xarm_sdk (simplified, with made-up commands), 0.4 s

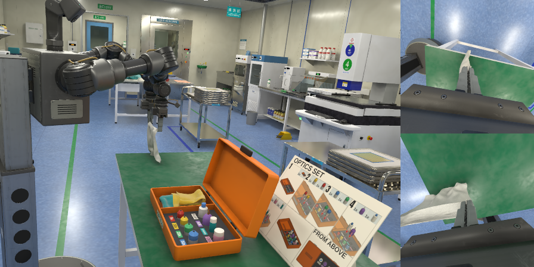R 554 -19 195, 0 0 -100, -33 -95 0, 2. L 606 182 189, 0 0 -100, 95 -32 0, 3. Base. Camera -307 -1439 607, 60 76 -25, 79 -60 9
right.set_servo_cartesian([554.1, -19.1, 195.2, -180.0, -0.3, -19.0])
right.set_gripper_position(19)
left.set_servo_cartesian([606.4, 181.5, 189.1, 179.8, 0.0, 71.2])
left.set_gripper_position(24)
base.move(0.0, 0.0, 0.0)

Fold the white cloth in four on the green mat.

right.set_servo_cartesian([519.2, -7.6, 177.9, -180.1, -0.1, -19.0])
right.set_gripper_position(0)
left.set_servo_cartesian([571.2, 194.1, 173.1, 179.9, 0.0, 71.2])
left.set_gripper_position(37)
base.move(-0.2, 0.0, 0.0)
